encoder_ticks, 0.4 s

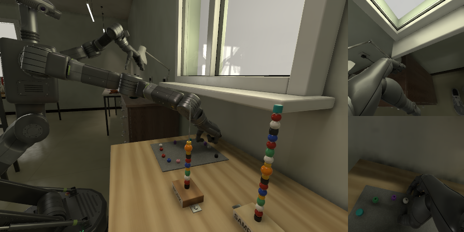R joints 80 18 99 57 -40 -64 -48, 543 -633 32, 18 25 -95, 81 -59 0, 18, tips 17 24 106, 17 70 108, 6 43 74, -10 40 66, -22 39 59. L joints 116 3 -80 82 73 -97 77, 497 -86 362, 0 0 -100, -100 0 0, 96, tips 15 12 123, 21 -106 124, 4 -106 125, -13 -107 122, -28 -104 102. Torso joints 243. Camera -2 -1010 315, 65 72 -25, 74 -67 2
2955,2258,3173,2692,1596,1316,1497,18,17,24,106,17,70,108,6,43,74,-10,40,66,-22,39,59,3373,2083,1137,2986,2883,949,2925,96,15,12,123,21,-106,124,4,-106,125,-13,-107,122,-28,-104,102,243

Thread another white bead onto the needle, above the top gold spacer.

2924,2296,3181,2605,1606,1358,1518,10,17,29,106,17,65,108,6,44,73,-10,40,66,-21,39,59,3373,2082,1136,2984,2883,949,2925,96,15,12,123,21,-106,124,4,-106,125,-13,-107,122,-28,-104,102,243
